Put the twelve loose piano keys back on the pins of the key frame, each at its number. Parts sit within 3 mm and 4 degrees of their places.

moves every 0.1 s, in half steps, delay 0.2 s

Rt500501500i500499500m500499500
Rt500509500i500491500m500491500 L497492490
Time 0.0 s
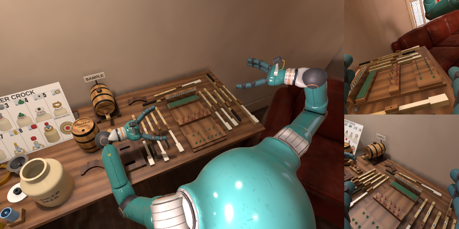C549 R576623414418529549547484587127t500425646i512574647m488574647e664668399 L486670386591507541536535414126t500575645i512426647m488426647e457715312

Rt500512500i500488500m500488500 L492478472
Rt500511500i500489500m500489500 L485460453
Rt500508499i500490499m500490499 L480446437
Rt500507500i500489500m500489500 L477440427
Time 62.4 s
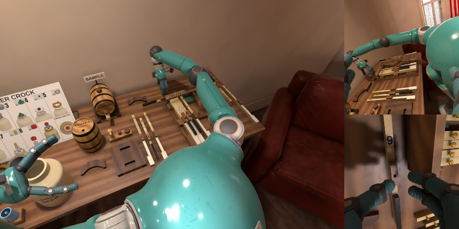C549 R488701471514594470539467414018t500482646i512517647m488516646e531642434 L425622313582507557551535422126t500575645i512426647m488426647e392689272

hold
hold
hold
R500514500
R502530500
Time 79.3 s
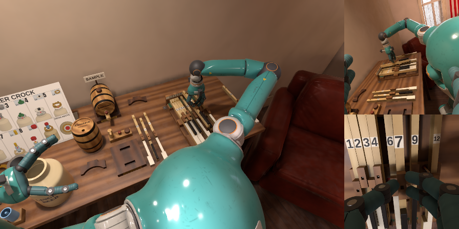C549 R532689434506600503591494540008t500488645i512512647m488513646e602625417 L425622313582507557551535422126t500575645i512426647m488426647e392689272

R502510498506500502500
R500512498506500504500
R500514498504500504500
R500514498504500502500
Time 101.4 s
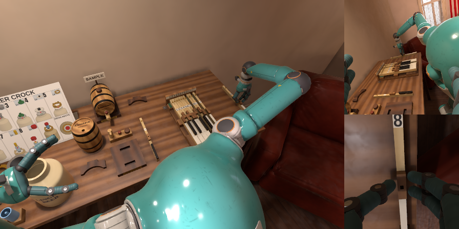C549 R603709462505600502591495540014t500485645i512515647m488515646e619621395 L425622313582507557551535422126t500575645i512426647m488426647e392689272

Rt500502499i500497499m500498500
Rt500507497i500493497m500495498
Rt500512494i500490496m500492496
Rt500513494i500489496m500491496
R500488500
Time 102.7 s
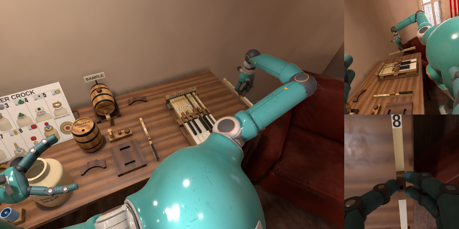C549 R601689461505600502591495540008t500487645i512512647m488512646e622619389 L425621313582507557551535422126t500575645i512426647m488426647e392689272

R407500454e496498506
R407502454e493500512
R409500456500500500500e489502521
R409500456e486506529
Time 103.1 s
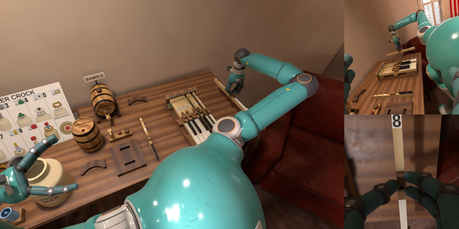C549 R583686452505600502591495540008t500487645i512512647m488512646e621618389 L425622313582507557551535422126t500575645i512426647m488426647e392689272

R409500454e482508537
R409500454
R407498456
R411500458498500500500
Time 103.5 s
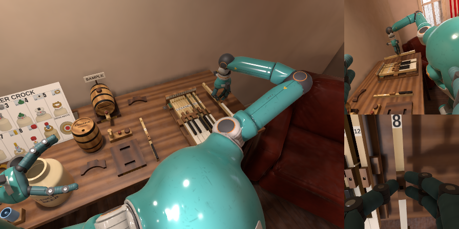C549 R563686442505600503591494540008t500487645i512512647m488512646e619619395 L425622313582507557551535422126t500575645i512426647m488426647e392689272

R415500459
R432506466
R454514477500500500500
R477516489
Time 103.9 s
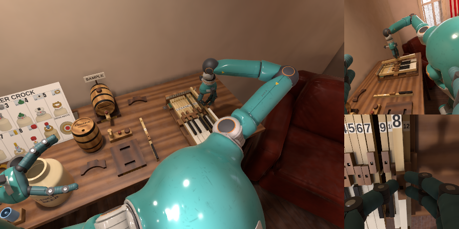C549 R544686433505600502591494540008t500487645i512512647m488512646e611621406 L425622313582507557551535422126t500575645i512426647m488426647e392689272

hold
R500502500
hold
hold
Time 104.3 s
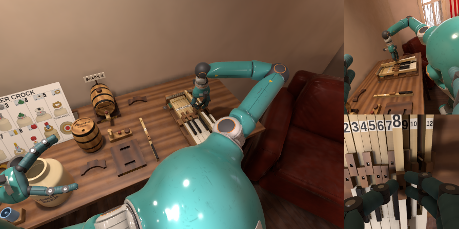C549 R538688430505600502591494540008t500487645i512512647m488512646e607623412 L425622313582507557551535422126t500575645i512426647m488426647e392689272

R500504500504500500500
R500508500506502502500
R502508498506502502500
R502508498506500502500
R502508498506500502500
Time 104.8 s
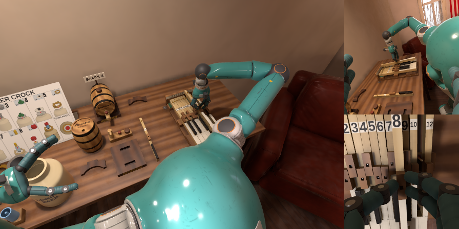C549 R538689430505600505592494540008t500487645i512512647m488512646e607623411 L425622313582507557551535422126t500575645i512426647m488426647e392689272

R500510498506500502500
R500514498504500502500
R500516500504500502500
R500516500
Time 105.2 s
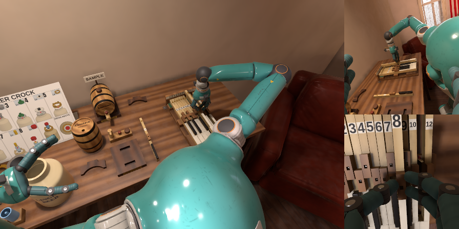C549 R538691430504600509592493539008t500487645i512512647m488512646e608623410 L425622313582507557551535422126t500575645i512426647m488426647e392689272

R502516498502500502500
R502514498504500504500
R502510498508500503500
R500506498
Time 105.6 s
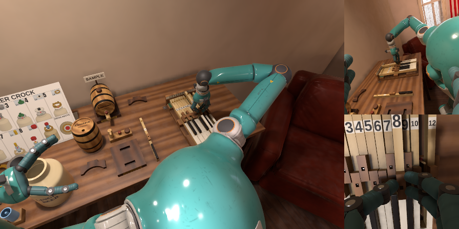C549 R538695429503599511592493539008t500487645i512512647m488512646e609623410 L425622313582507557551535422126t500575645i512426647m488426647e392689272

hold
hold
hold
Rt500509497i500492497m500493497
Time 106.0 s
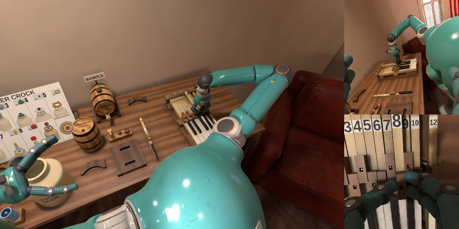C549 R538696429501599514592493539008t500487645i512512647m488512646e610622409 L425622313582507557551535422126t500575645i512426647m488426647e392689272

Rt500503499i500497499m500498499
Rt500499500i500501500m500501500
Rt500498500i500502500m500502500
Rt500497500i500503500m500503500
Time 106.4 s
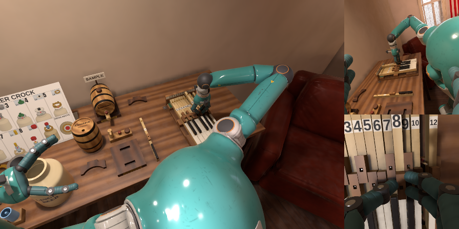C549 R538696429501599514592493539008t500487645i512512647m488512646e610622409 L425622313582507557551535422126t500575645i512426647m488426647e392689272

hold
Ri500504500m500503500
Rt500499500
R500496500t500499500i500502500
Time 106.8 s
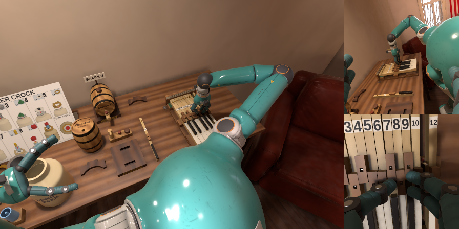C549 R538696429501599514592493539015t500484645i512515647m488515646e610622409 L425622313582507557551535422126t500575645i512426647m488426647e392689272

R494482496
R481468491
R455474479498500500500
R428488469496500498500
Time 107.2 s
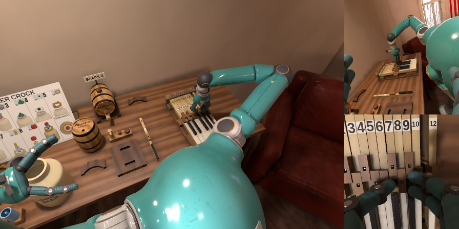C549 R537693429501599514592493539017t500483645i512517647m488517646e609622409 L425622313582507557551535422126t500575645i512426647m488426647e392689272

R411500464494500498500
R405504462494500498500e399534579
R407506458496502498500e388526567
R407506458496502498500
